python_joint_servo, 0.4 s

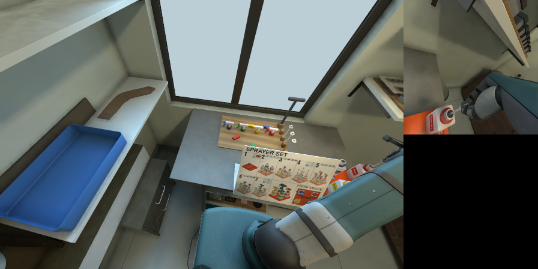R joints 54 54 63 25 -1, 506 -600 234, 0 -3 -100, 60 -80 2, 0, tips 15 35 124, 16 56 126, 6 45 63. Torso joints 671. Base. Camera 14 187 855, 60 11 -79, 19 -98 0
arm.servo_j([0.951, 0.938, 1.095, 0.440, -0.023])
arm.gripper.move(0.000)
arm.move_thumb(0.015, 0.035, 0.124)
arm.move_index(0.016, 0.056, 0.126)
arm.move_middle(0.006, 0.045, 0.063)
torso.move(0.671)
base.move(0.000, 0.000, 0.000)

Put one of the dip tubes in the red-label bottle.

arm.servo_j([0.948, 1.003, 1.141, 0.310, -0.036])
arm.move_thumb(0.016, 0.046, 0.121)
arm.move_index(0.018, 0.044, 0.121)
